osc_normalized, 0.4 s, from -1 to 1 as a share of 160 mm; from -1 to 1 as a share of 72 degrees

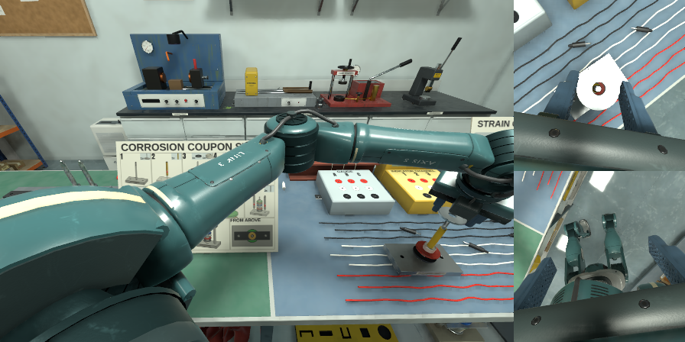R 335 -111 449, 0 0 -100, 0 -100 0, 110. L 618 -22 177, 50 -3 -87, -6 -100 -1, 48. Base. Head 44 34. Camera 93 61 503, 60 57 -56, 69 -72 0

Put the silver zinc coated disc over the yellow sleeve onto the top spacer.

[0.000, 0.000, 0.000, 0.000, 0.000, 0.000, -1.00, -0.003, -0.006, -0.105, 0.000, 0.000, 0.000, 0.32, 0.000, 0.000, 0.000, 0.000, 0.000]
